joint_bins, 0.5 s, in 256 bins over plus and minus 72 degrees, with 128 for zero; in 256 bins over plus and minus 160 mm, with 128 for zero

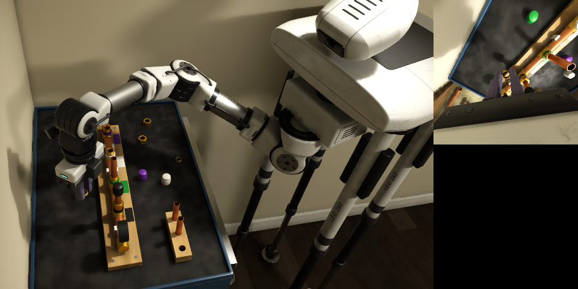R joints 55 109 -80 80 -73 103 -97, 787 -125 132, 0 -1 -100, -82 -57 0, 17. Torso joints 627. Base. Camera 974 502 923, -49 -54 -69, -82 55 15

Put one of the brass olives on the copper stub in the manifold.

155 130 141 148 136 134 125 0 128 128 128 128
